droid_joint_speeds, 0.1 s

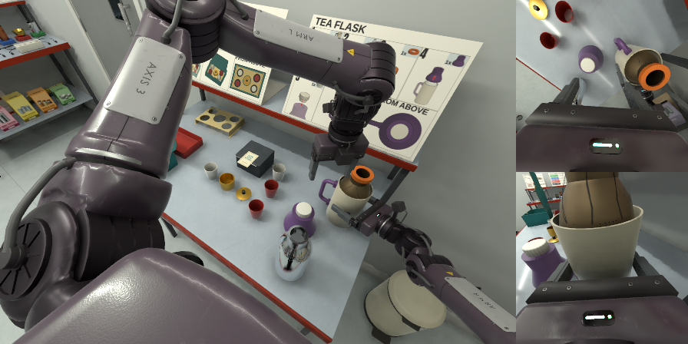R joints 61 10 -113 42 25 36 80, 621 110 92, 25 95 -20, 97 -25 0, 99. L joints 121 28 -126 92 -68 26 18, 531 167 258, 0 0 -100, 73 -68 0, 84. Torso joints 849. Base. Head 41 48. Camera 115 53 698, 50 44 -75, 66 -75 0

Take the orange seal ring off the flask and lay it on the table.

[0.00, 0.01, -0.01, 0.02, 0.00, -0.01, 0.00, 0.19, -0.20, -0.97, -0.27, -1.29, 0.10, 0.62, -1.48, 0.24, 0.000, 0.000, 0.000, 0.00, 0.00, 0.00]
